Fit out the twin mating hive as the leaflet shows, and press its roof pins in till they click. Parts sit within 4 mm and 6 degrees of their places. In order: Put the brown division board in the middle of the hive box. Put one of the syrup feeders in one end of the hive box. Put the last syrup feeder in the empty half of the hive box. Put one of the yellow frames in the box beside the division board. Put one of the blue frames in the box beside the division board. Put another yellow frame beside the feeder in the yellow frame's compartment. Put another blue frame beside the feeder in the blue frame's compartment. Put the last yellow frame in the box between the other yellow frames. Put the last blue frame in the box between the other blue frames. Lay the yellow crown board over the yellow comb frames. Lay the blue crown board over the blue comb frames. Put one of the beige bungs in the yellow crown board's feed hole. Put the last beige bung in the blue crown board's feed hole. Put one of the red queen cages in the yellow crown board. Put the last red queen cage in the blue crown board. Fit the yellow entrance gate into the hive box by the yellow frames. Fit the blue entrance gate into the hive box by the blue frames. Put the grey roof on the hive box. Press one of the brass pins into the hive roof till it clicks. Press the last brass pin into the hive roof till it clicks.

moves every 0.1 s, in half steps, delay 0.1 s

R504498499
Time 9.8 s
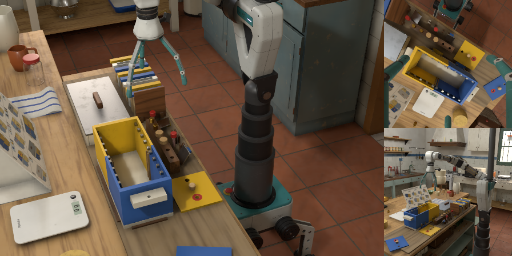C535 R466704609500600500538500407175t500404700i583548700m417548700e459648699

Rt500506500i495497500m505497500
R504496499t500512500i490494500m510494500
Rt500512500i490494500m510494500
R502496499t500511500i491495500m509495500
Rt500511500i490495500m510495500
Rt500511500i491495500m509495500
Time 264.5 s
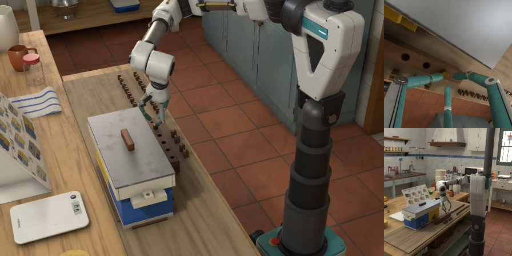C535 R462776661487593535467463587025t500481699i517509700m484509699e487690721

R503534498
R504522499
R503510500
hold
Rt500498501
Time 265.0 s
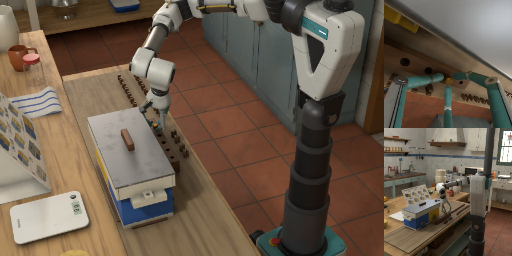C535 R462781661487593535467463587023t500483699i517509700m484509699e487692720

Rt500497501
Rt500500501i497498500m502499500
Rt500503501i495497500m504498500
Ri495497500
Rt500503500i495497499m504498500
Rt500499500i497499499m501500500
Rt500511496i483490493m516491494
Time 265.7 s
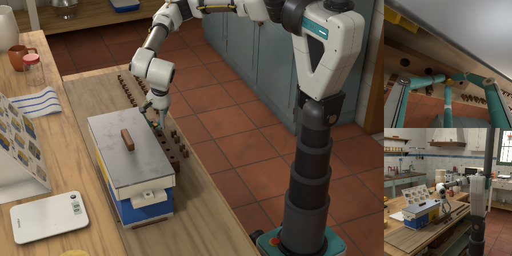C535 R462781661487593535467463587016t500487699i513507700m487508700e487692721

Rt500523490i469482484m530483485
Rt500531486i460477477m539477478
Rm538478478
Rt500528488i460478477
Rm539480478
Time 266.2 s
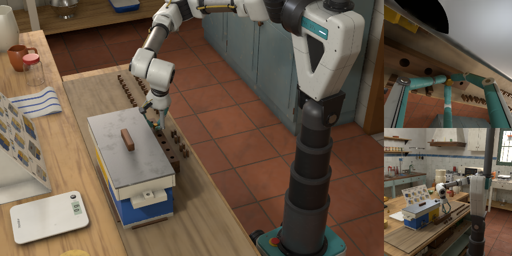C535 R462781661487593535467463587011t500490697i511506699m488505699e487692721

hold
hold
R503482500
R503464500
R501434502
R503412500
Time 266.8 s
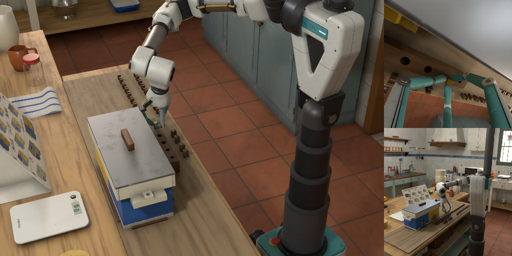C535 R462777661487593535467463587011t500490697i511506699m488506699e487690721

R502396493
R504392482
R503382458e478458474
R505374431e463438448
R505380398500500500500t500527489m540481478e450418415
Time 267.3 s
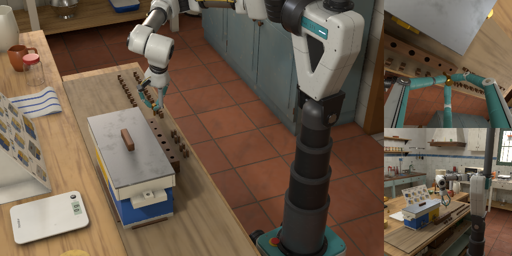C535 R462753656486593534467463587011t500490697i511506699m488506699e484682718

R507398374e447400387
R507424354
R505444345
R506462340
R506474337
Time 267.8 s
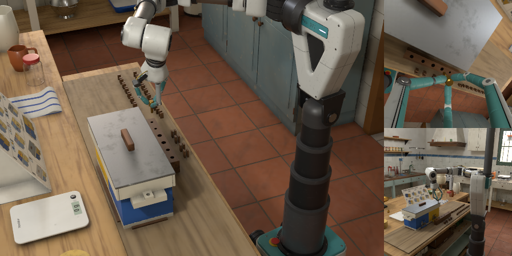C535 R462737626487593535467463587011t500491697i512507699m489506699e474668689

R508484336t500526489i459477476
R508490336
R507494334
R507496334
R507496334
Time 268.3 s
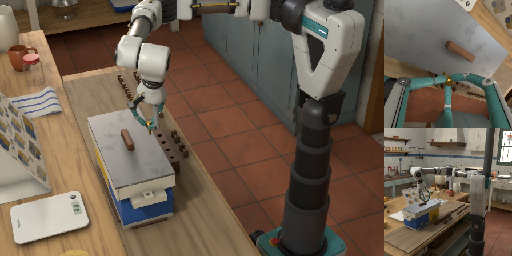C535 R463735590487593535467463587011t500490697i512506699m489506699e474667653

R508498336m541481477
R506498337
R505504345
R506516372
R505532408
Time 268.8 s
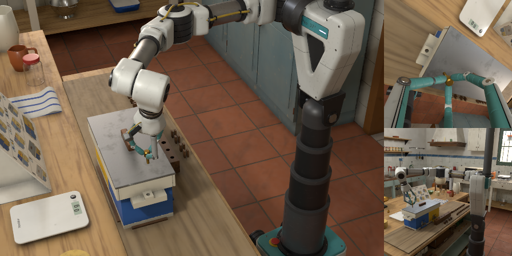C535 R464736556488593535467463587011t500490697i512506699m489508699e489667619

R502550450t500525489i458478476m540479477
R499564478e524502469
R499564496e513492485
R500550500e509498488
R503528500
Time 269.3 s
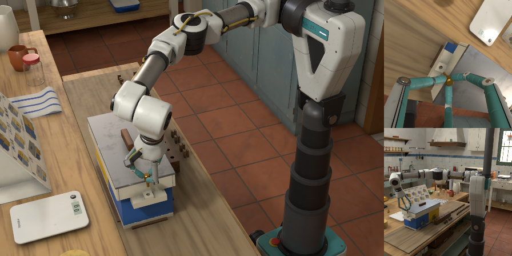C535 R464748550486593535467463587011t500490697i512506699m489508699e495668611

hold
Rt500525490i458479476
hold
hold
R503500500498500501500
R504502499497500502500
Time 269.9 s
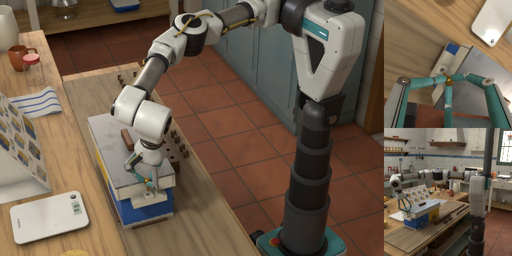C535 R464750550487593534467463587011t500490697i511507699m489508699e495669611

R504506499495500504500
R506508498
R503510498496500501500
R503512498
R502512499i457479475m540478476
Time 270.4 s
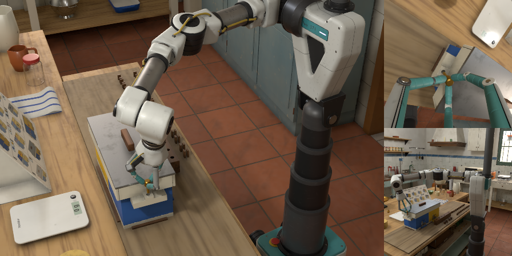C535 R464753549485594532467465588011t500490697i511507699m489508699e493669613

R503510500
hold
hold
hold
R503504500
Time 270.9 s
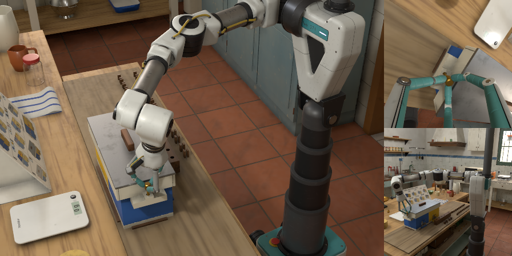C535 R464754549485594531467466588011t500490697i511507699m489507699e493670613

R504510499
R504516499
R504518499
R504522499
R502526499
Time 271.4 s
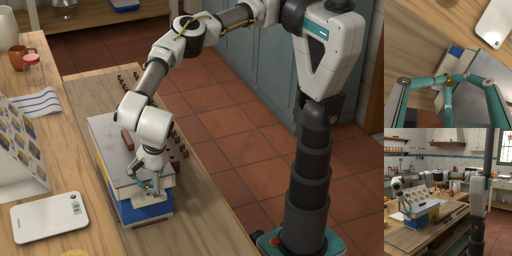C535 R464757549485594531467466588011t500490697i510508699m488507698e493672612

R502526499
R503528498t500523491i459477476m541480477
R503534498
R502538499t500526488i462474478m539478479
R503540500500500500500
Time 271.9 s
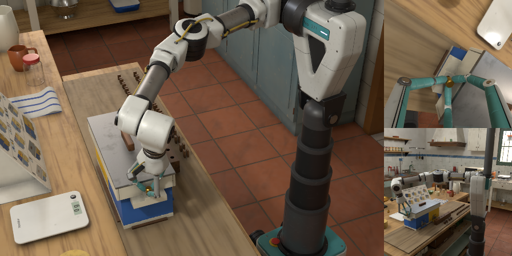C535 R464761549485594531467465588011t500492696i509509699m487507698e495674611

R503530500
R503528500
R503526500
hold
hold
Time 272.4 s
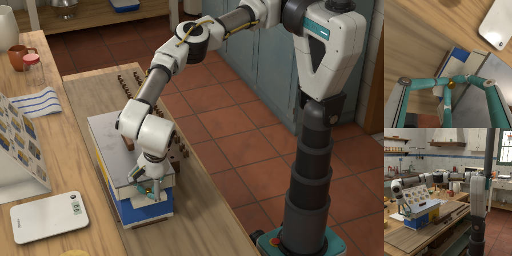C535 R464762548485594531468465588010t500496694i510511699m487507698e495675610

R503518500
R503512500
R503504500
R503500500
R504498499
hold
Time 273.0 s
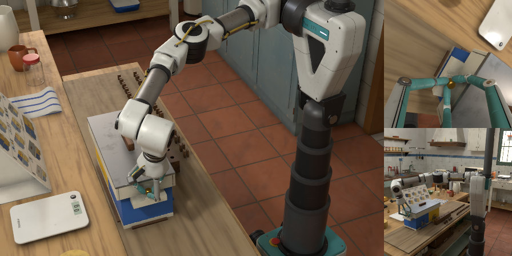C535 R464761548485594531467465588009t500495694i510510699m486505698e495675611

R506500501
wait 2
Rt500517493i471479484m531486486
Rt500506498i490493496m511495496
Rt500499500i501500500m499500500
Rt500499500i501500500m499501500
Rt500498500i501500500m499501500
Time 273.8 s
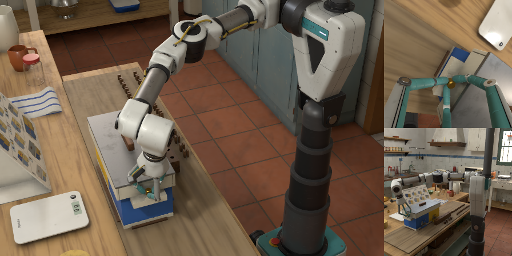C535 R464761548485594531467466588013t500494695i512512700m485505698e494674611

Rm499501500
Rt500499500
hold
R503498498m501500500
R505498496
Ri499500499
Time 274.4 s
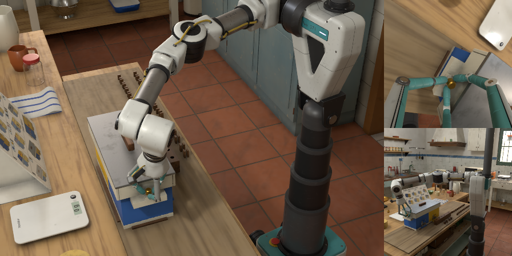C535 R464762548485594531467466588015t500492695i513512700m484506699e495675611

R505498496
R505498496i499499499
R505498496t500501500
hold
Ri498499500
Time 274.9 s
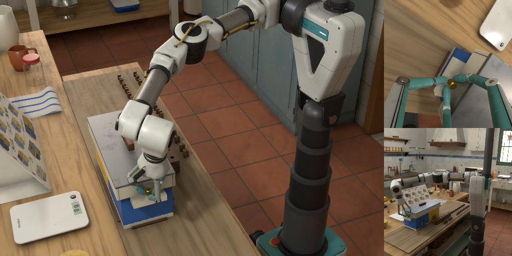C535 R464762548485594531467466588015t500493695i513512700m484506699e495675610

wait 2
R505490494t500492501i505502499m496503500
R509478486t500483503i512504499m491507500
R513454475t500477504i518506500m486510501
R515428471t500477503i517507501m485511501
R514398472t500484502i511505501m489508501
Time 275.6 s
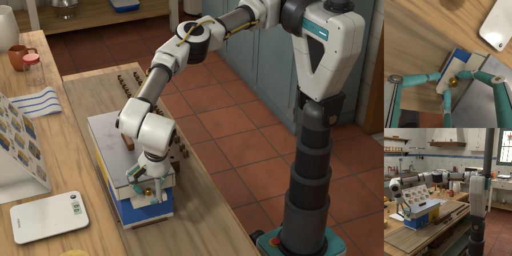C535 R466756544485594531467466588054t500468699i530518699m471516700e498672607

R511378479t500491501
R509370488i502501500
R505378496
R504404499
R504434499
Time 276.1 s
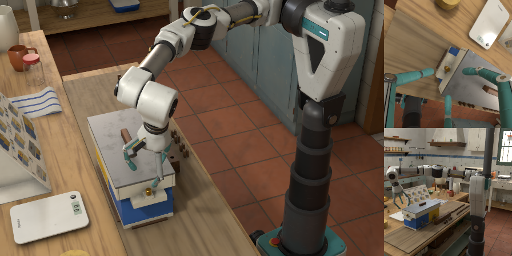C535 R467731541485594531467466588069t500459700i536521700m465520700e501660606

R503466500
R503484500
hold
hold
hold
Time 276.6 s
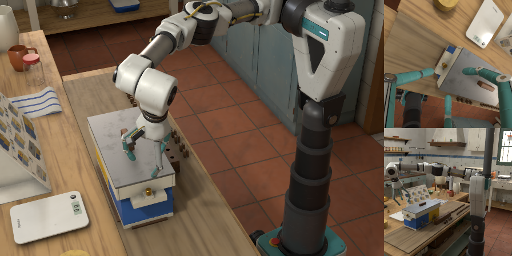C535 R467726541485594531467466588069t500459700i536521700m465520700e501658605

hold
hold
hold
hold
hold
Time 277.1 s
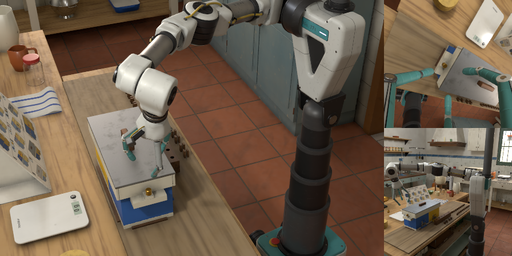C535 R467726541485594531467466588069t500459700i536521700m465520700e501658605

hold
hold
hold
hold
hold
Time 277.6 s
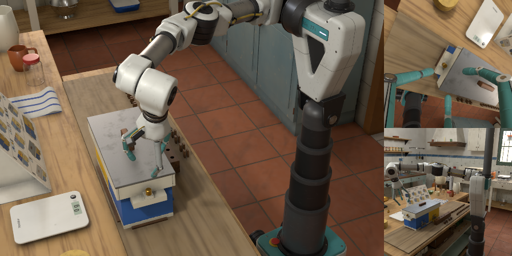C535 R467726541485594531467466588069t500459700i536521700m465520700e501658605

done
